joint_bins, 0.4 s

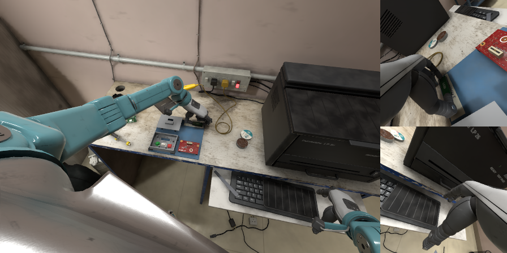R joints 2 29 -19 123 8 -75 31, 412 -232 68, 0 0 -100, 100 0 0, 96, tips 15 -12 123, 21 106 124, 4 106 125. L joints 46 30 -41 53 83 -60 -71, 542 255 7, 0 0 -100, -40 92 0, 26, tips 16 -19 107, 16 -75 108, 6 -44 74. Torso joints 329. Base. Head 31 53. Camera 123 38 626, 51 31 -80, 52 -85 0

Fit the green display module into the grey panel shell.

128 128 128 128 128 128 128 255 128 128 128 128 128 128 128 128 128 128 130 128 133 127 127 132 30 128 127 128 128 129 127 128 128 124 128 128 128 128 128 128
